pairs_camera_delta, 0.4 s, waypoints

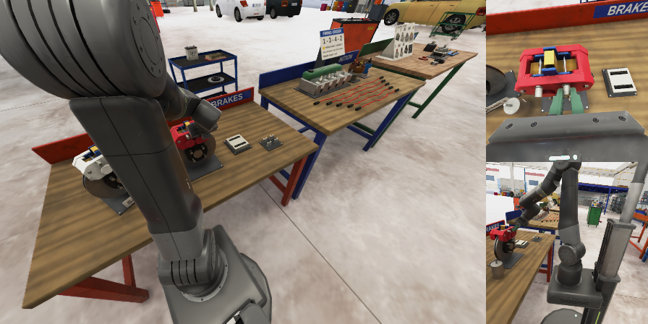R -196 -127 738, -36 11 93, 84 -40 37, 12. Base. Head -36 47. Camera 713, 0 -68 -73

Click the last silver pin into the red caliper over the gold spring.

position x=+2 y=+1 z=-1 rotation rx=-0.7 ry=+0.0 rz=-0.3 grip=+16 | base forward=+0 left=+0 turn_left=+0.0 | head pan=+0.1 tilt=+0.0
